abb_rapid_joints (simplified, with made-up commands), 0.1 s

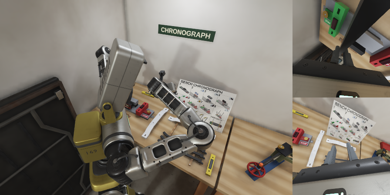R joints 109 7 -75 111 -113 85 33, 390 118 380, 63 41 -66, 77 -41 49, 33. L joints 3 126 -45 102 121 -78 41, 166 546 166, -48 -5 -87, 73 -57 -37, 13. Torso joints 432. Base. Camera 63 -502 886, 22 76 -61, 96 -28 -1
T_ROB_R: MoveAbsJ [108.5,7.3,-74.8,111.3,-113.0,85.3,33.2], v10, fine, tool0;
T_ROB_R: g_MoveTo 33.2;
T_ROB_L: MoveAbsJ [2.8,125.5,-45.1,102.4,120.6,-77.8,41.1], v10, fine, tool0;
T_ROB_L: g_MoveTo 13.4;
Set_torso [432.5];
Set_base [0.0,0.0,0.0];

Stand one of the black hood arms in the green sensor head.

T_ROB_L: MoveAbsJ [-2.9,127.2,-44.9,99.6,117.7,-76.4,54.6], v300, fine, tool0;
T_ROB_L: g_MoveTo 0.0;
